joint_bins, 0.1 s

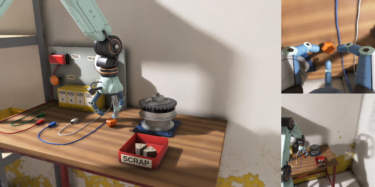R joints 2 22 111 0 36 -69, 430 -13 46, 0 0 -100, 39 92 0, 51, tips 0 -33 134, 29 17 134, -29 17 134. Torso joints 194. Camera -100 -648 365, 71 65 -28, 67 -74 -1

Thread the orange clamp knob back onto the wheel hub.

128 131 128 128 124 128 91 128 128 128 128 128 128 128 128 128 128
